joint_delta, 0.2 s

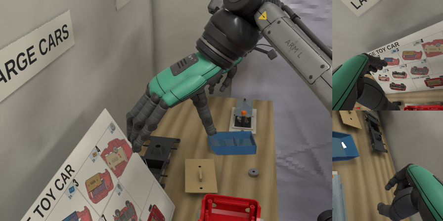R joints -40 36 63 105 90 -70 -67, 273 -585 109, 21 -16 -96, 89 45 12, 18, tips 15 24 124, 15 70 126, 6 43 74, -10 41 66, -21 39 59. L joints 100 22 -74 99 61 -97 71, 510 -10 339, 0 0 -100, -100 0 0, 96, tips 15 12 123, 21 -106 124, 4 -106 125, -13 -107 122, -28 -104 102. Torso joints 281. Base. Camera 585 465 654, -12 -86 -50, -99 15 -3

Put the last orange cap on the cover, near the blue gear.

R516523485481451541604499t500500500i500500500m500500500r500500499l499500500 B500500500
